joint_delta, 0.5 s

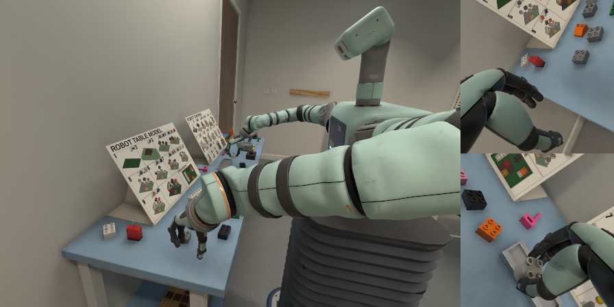R joints 34 82 -39 107 82 -52 35, 497 -365 89, 0 -1 -100, 96 29 0, 26, tips 13 19 104, 18 58 105, 3 58 105. L joints 81 104 -96 118 96 -30 17, 441 372 135, 1 0 -100, -91 41 -1, 46, tips 13 -9 104, 18 -68 105, 3 -68 105. Torso joints 257. Base. Camera 291 714 483, 19 -92 -33, -97 -22 5

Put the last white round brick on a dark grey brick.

R564407457604457411548486t500504500i499497500m501499499 L500500500500500500499501t500501500i500500500m500500500 B500500500
